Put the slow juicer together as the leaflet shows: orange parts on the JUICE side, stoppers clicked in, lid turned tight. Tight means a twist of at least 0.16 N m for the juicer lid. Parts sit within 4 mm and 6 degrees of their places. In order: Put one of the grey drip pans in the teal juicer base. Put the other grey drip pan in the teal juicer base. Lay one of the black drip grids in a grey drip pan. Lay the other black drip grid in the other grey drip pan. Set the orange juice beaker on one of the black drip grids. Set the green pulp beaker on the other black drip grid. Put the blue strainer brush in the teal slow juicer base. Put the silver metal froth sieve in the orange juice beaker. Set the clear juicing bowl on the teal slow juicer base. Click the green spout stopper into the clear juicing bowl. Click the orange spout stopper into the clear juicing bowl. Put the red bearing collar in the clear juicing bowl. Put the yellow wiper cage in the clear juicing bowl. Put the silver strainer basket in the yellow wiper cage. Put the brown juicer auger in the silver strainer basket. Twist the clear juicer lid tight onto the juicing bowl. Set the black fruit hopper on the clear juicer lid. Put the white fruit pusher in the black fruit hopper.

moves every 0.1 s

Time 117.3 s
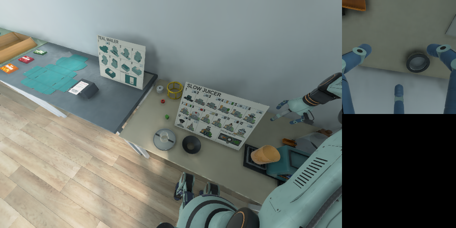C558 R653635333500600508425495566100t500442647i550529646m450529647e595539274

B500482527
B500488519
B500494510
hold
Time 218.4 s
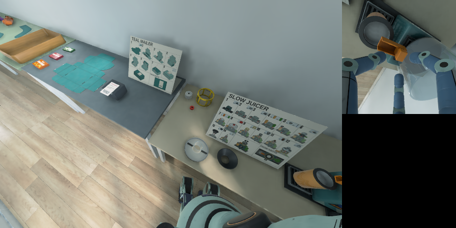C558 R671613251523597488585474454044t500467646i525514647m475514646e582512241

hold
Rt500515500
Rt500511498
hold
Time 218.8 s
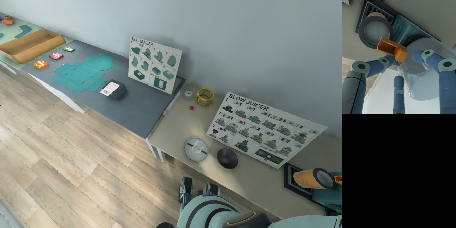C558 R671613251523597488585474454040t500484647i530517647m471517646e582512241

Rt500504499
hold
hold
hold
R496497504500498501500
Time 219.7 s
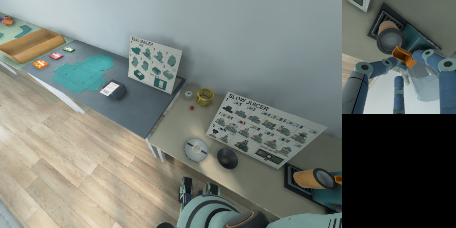C558 R660610260521597488590476463037t500488646i530517647m471517646e576510242

R460493534498490504500
R459493536499489504500
R459493536499489505500
R459493536499490505500
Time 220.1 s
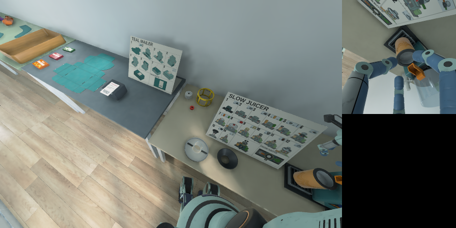C558 R642607276517598488596481478037t500488646i530517647m471517646e567507243

R459493536499490505500
R458493536499489505500
R459493536499489505500
R459493535499489505500
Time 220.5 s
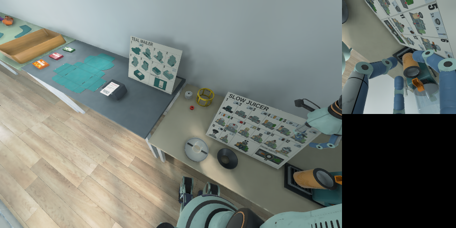C558 R624604291513598489599486494037t500488646i530517647m471517646e561506243

R459493536500489505500
R459493536500489505500
R459493536500490505500
R459493537500490505500
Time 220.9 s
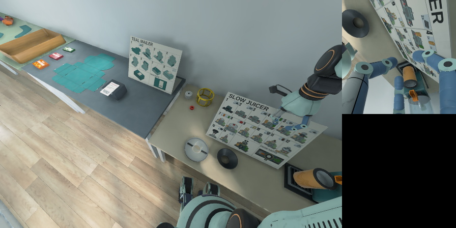C558 R606600307509599489599492511037t500488646i530517647m471517646e558506245

R459494536500489505500
R460494535500489505500
R459493536500489505500
R459493537500489504500
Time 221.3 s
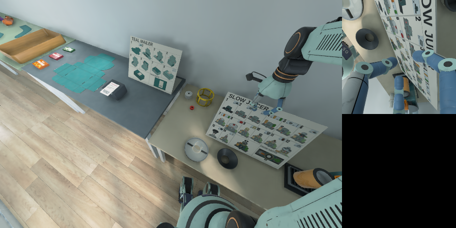C558 R588597322505599490596498527037t500488646i530517647m471517646e557508251

R458494537500490504500
R458494536501490505500
R459495535501489505500
R459501535501489505500
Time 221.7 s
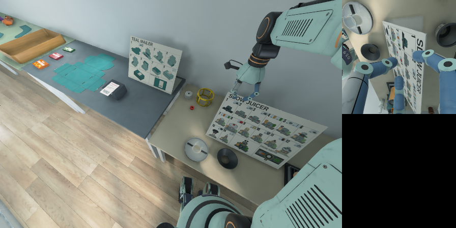C558 R570595338500600490590504543037t500488646i530517647m471517646e555512260

R460509535501490504500
R462518534501490504500
R465526531501491504500
R470536526501492504500
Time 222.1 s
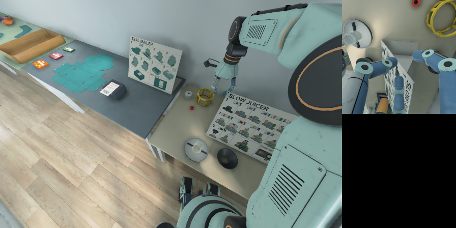C558 R554604352497599491583508555037t500488646i530517647m471517646e552520273

R475543521501493503500
R479547518501495502500
R483549515501496502500
R484551514502496502500
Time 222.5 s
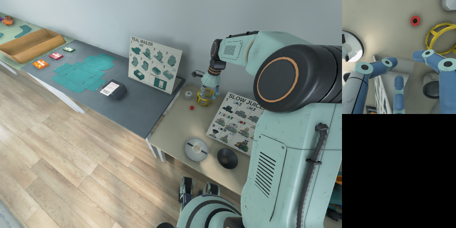C558 R545624360494599491578510562037t500488646i530517647m471517646e549529284

R484551514502495502500
R483551514501495502500
R483550514501496502500
R485546513501496502500
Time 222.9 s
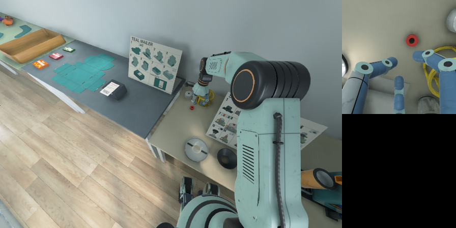C558 R537646366492599491573512567037t500488646i530517647m471517646e546542294

R487541512501496501500
R489532509501498501500
R493521505501499501500
R497511502
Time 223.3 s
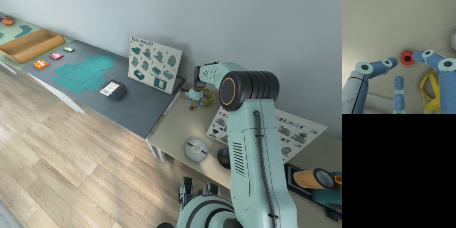C558 R533658369491599491571512569037t500488646i530517647m471517646e544552300

hold
hold
hold
R501505501501499500500
R501510502
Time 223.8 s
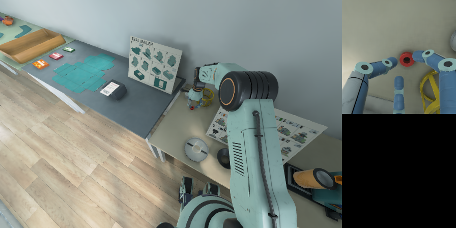C558 R533659370491599492570512570037t500488646i530517647m471517646e544553301

R501513502
R501514501
R500514500
R500512500
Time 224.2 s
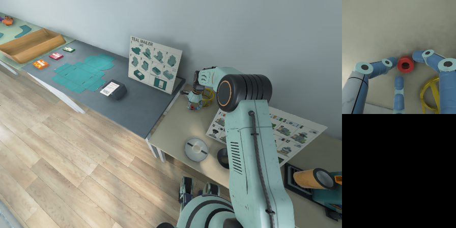C558 R533666370491599492570512570037t500488646i530517647m471517646e544557303

hold
R500502500
hold
hold
Ri501501499m507496500
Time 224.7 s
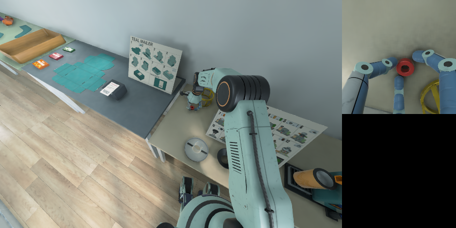C558 R533667370491599492570511570037t500488646i530517647m471517646e544558303

Ri493496500m505497502
Ri494497502m505497502
Rm506497501
Ri494497501m506497501
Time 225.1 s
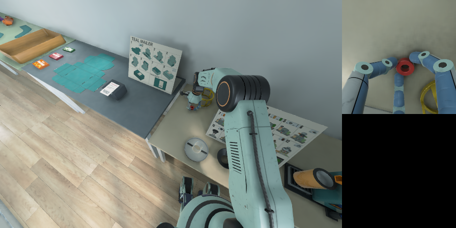C558 R533667370492599492570511570028t500488646i525514648m478513648e544558303

Ri494497501m506497501
Ri495496501m507496500
Ri494496501m507496500
Ri493496500m509495498
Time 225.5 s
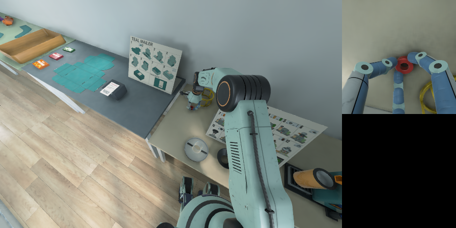C558 R533666371492599493570511570023t500488646i522512650m480510650e544557303

hold
Rm508498498
Rm508499498
R500502499m508500498
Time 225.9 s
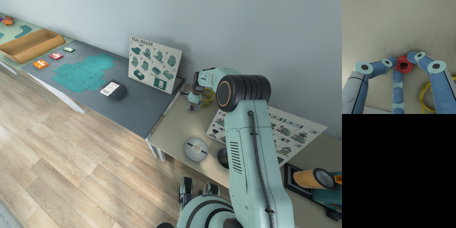C558 R533666371491599493570511570023t500488646i522512651m480509650e544557303

R500496498
R501486497499501500500i493496498
R506472495500502500500i492497498
R511462492500503500500i492498499m507499498
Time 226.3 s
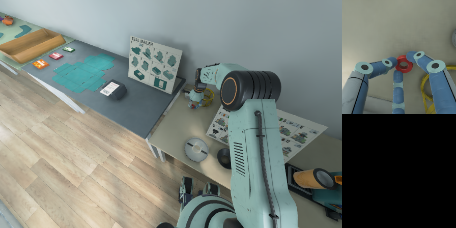C558 R535658369491599493572511569022t500488646i523510651m481509650e545552300

R513455490500503499500
R514452489499504499500
R515451489499504500500i492498499
R515449488499504500500
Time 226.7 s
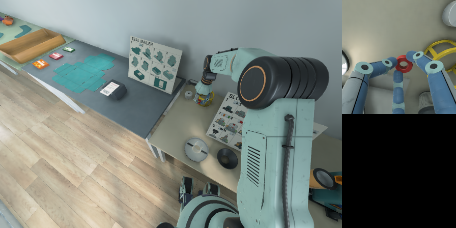C558 R541637364491599494576511565022t500488646i522510653m481509650e548538292

R515449488499504500500
R515450488500505499500
R516451488500505499500
R516452487499505500500
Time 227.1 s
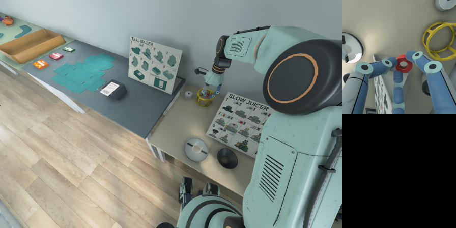C558 R548615358492600495580510559022t500488646i522509653m481509650e551527281

R520453485499506500500
R524457481499507499500
R528463477499508499500
R532469474500509499500
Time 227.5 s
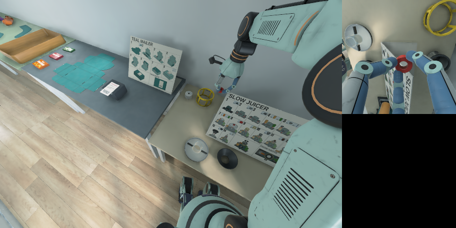C558 R559597349492600495586510549022t500488646i522509653m481509650e554518270

R537481471500510499500
R540493468500511500500
R542499467499512500500
R542500466499512499500
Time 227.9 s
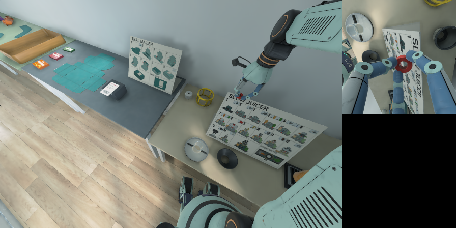C558 R577594335491600497594510534022t500488646i522509653m481509650e557511258

R542500466500512499500
R542500467500512499500
R541500467499512499500
R541501467499512499500
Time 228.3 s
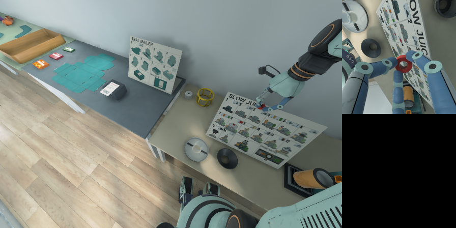C558 R595594320491600499598509516022t500488646i522509653m481509650e559508249

R541500467500512499500
R542500466500512499500
R543500466500512499500
R541501467499511500500
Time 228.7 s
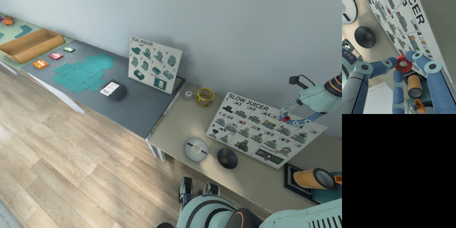C558 R613594305491600502600509498022t500488646i522509653m481509650e561507245

R542501466499512500500
R541501467500512499500
R542501466500512499500
R542501466499512500500
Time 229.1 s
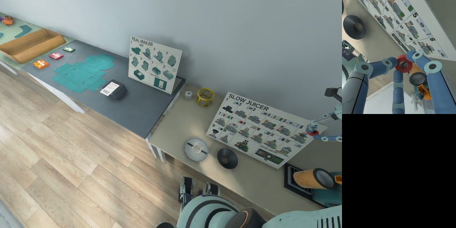C558 R632594290491600504597509479022t500488646i522509653m481509650e567507244

R542501467499512500500
R542501467500512499500
R541501466500512499500
R541501467499512500500
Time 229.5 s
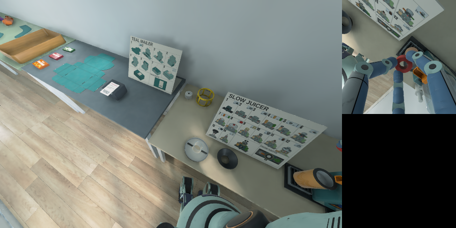C558 R650594275492600505592510462022t500488646i522509653m481509650e576510243

R542501467499512500500
R542501467500511500500
R541501466500511500500
R541501466500512500500
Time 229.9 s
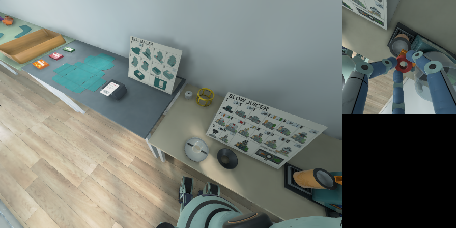C558 R668595260491599507584511446022t500488646i522509653m481509650e589515240

R541503467500512500500
R541505467500512500500
R538508469500511500500
R533511473500510500500
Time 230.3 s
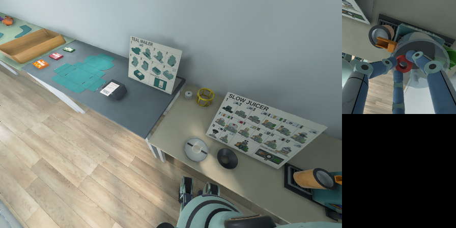C558 R685597246492599509573512432022t500488646i522509653m481509650e604523235

R524511481499507500500
R515510488499504500500
R507506495
hold
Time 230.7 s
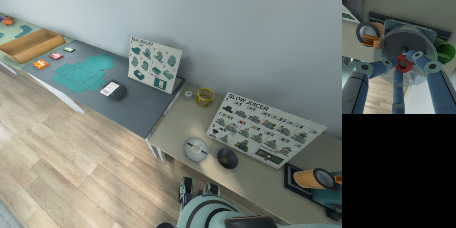C558 R691601242492599509569512429022t500488646i522509653m481509650e611529232

hold
hold
R499507499499501498500
R499515498497501497500
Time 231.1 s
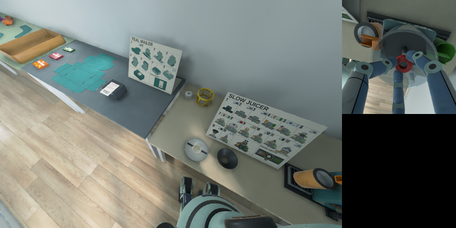C558 R691603241494600508568510428022t500488646i522509653m481509650e610528232

R498522498495500497500
R498525498494500496500
R499521499496500497500
R500515499
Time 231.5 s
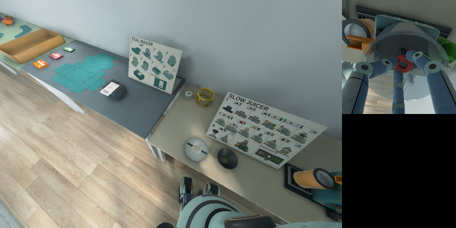C558 R691612241498600501569503427022t500488646i522509653m481509650e609527234

R500514500
R500514500
R500517500
R499520500
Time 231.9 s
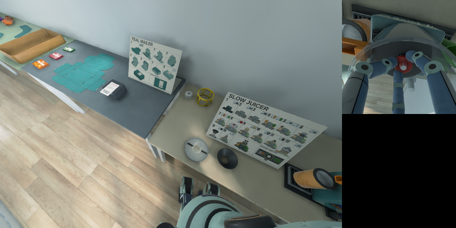C558 R691619240498600501569502427022t500488646i522509653m481509650e611529235

R500518501
R500512501
R500506500
R500502500
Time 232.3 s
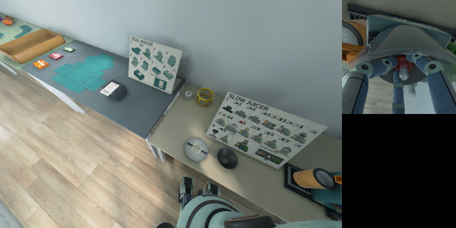C558 R691624241498600501569502427022t500488646i522509653m480509651e612530235

hold
hold
Ri503508499m494503500
Ri502510499m493504500
Ri501511499m493504500
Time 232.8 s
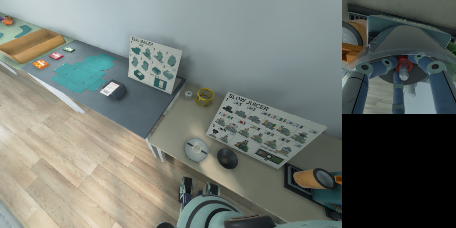C558 R691624241498600501569502427027t500488646i523515652m477511651e612530235

Ri505505498m497502500
Ri507501498m501499500
Ri506498498m503499499
Ri501496498m502500498
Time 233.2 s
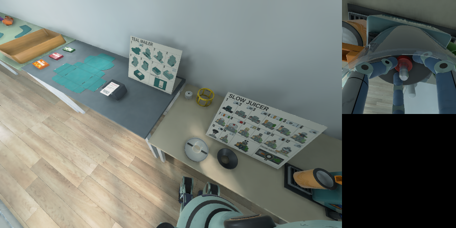C558 R691624241498600501569502427033t500488646i528519650m475513650e612530235

Ri498496497m500502498
Ri497496497m499501498
Ri496497497
Ri496497497m500500499
Ri496497498
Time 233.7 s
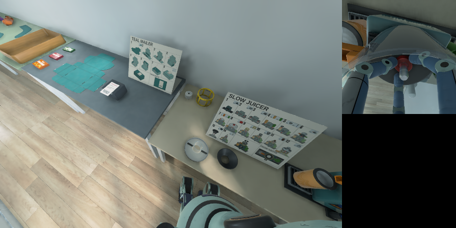C558 R691624241498600501569502427028t500488646i523513645m476513647e612530235

Ri499499500
R500499500i502501501
R500497500i503502502
R500493500
R500489500m500501499
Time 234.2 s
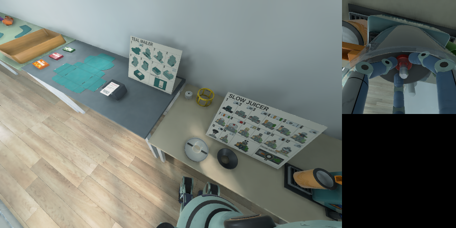C558 R691622241498600501569502427029t500488646i524513646m476513647e612530235

R500487500
R500487500i500501500
R500492500
hold
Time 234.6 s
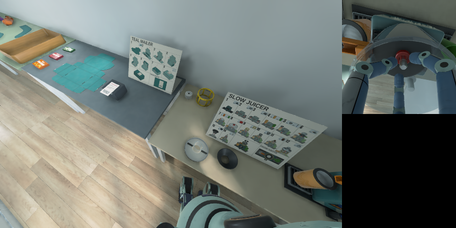C558 R691617241498600501569502427029t500488646i524514647m476514646e610529235

hold
hold
R500494500
R500488500
R500480500
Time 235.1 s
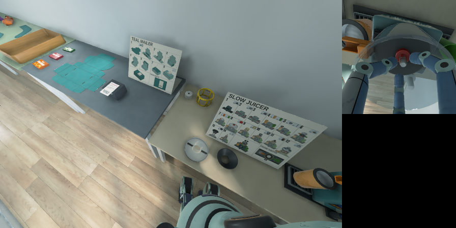C558 R691615241498600501569502427029t500488646i524514647m476514646e610528235

R500474500
R500472500
R500473500
R501478499
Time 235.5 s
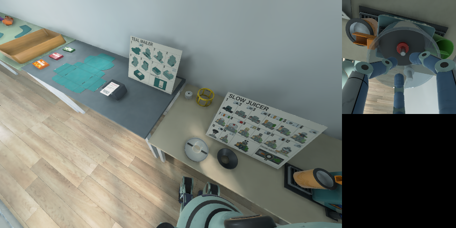C558 R691603241498600501569502427029t500488646i524514647m476514646e607526234

R501485499
R500492500
hold
hold
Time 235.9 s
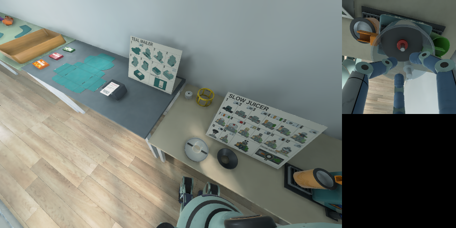C558 R691599240498600501569502427029t500488646i524514647m476514646e607525234

hold
Rt500503500i500500501m500500501
Rt500514499i497499504m505497502
Rt500530493i492498507m501499508
Rt500534489i491499507m506496508
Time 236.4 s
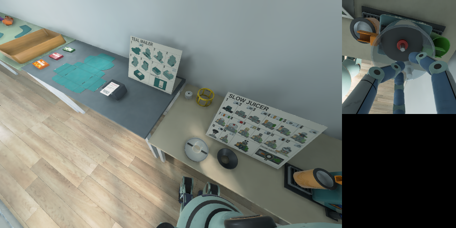C558 R691599240498600501569502427026t500509644i522514653m476514652e607525234

Rt500528487i491499504m507495505
Rm507495501
Rt500505496i495498500
Rt500505496m503498500
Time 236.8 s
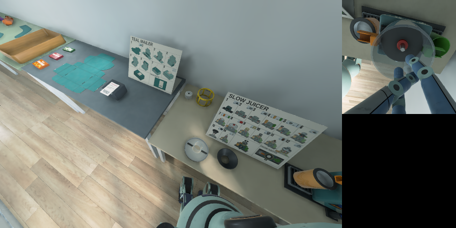C558 R691599240498600501569502427030t500530633i514513655m483509655e607525234

hold
R499498503
R497495508
R494493518
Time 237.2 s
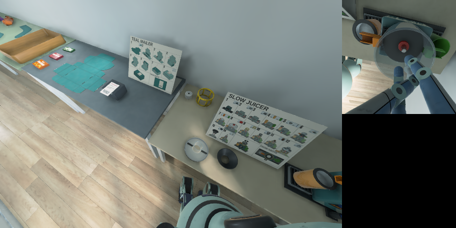C558 R690597243498600501569502427030t500534630i513513655m485508656e606525234

R489492531500499500500
R484493541
R481494546500498499500
R479496547
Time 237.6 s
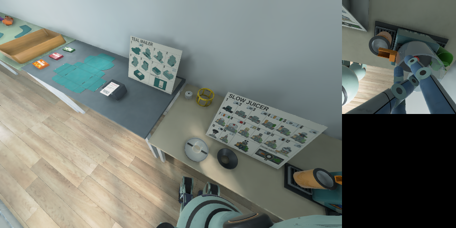C558 R683595261499600501570501429030t500534630i513513655m485508656e601522241

R477497547500499500500
R475498547500498500500
R473498547
R473498545501499500500
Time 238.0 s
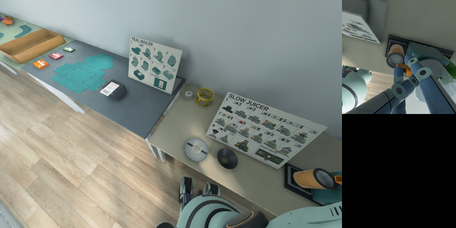C558 R671594282499600500572501430030t500534630i513513655m485508656e594520248

R472497545501498500500
R472498544
R471498543500498501500
R470498543
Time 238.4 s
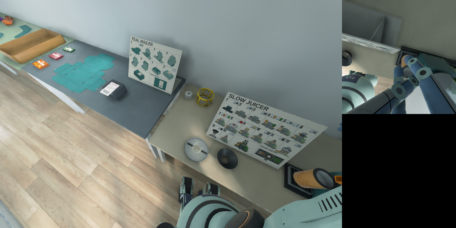C558 R659593301499600500574501432030t500534630i513513655m485508656e588520254

R469498543501499500500
R468499542501498500500
R468502541500498500500
R468507541500499500500
